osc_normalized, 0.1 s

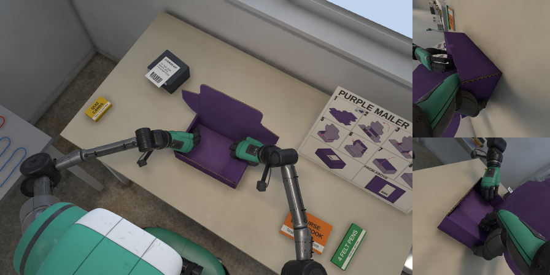R 527 -101 59, 8 3 -100, 4 100 3, 42, tips 15 19 124, 21 75 125, 4 75 125, -13 75 122, -27 77 109. L 531 118 23, 70 11 -70, 1 99 17, 4, tips 13 -37 123, 21 -56 125, 4 -56 123, -12 -57 120, -27 -62 109. Base. Camera 161 -154 1197, 31 17 -93, 45 -89 -1

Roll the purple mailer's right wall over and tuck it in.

[-0.002, -0.006, -0.045, -0.069, 0.002, 0.000, 0.16, 0.000, 0.007, 0.000, 0.000, 0.013, 0.000, 0.000, 0.014, 0.000, 0.000, -0.013, 0.000, 0.000, -0.012, 0.000, 0.000, 0.000, 0.000, 0.000, 0.000, 0.000, 1.00, 0.000, 0.000, 0.000, 0.000, 0.000, 0.000, 0.000, 0.000, 0.000, 0.000, 0.000, 0.000, 0.000, 0.000, 0.000, 0.000, 0.000, 0.000]
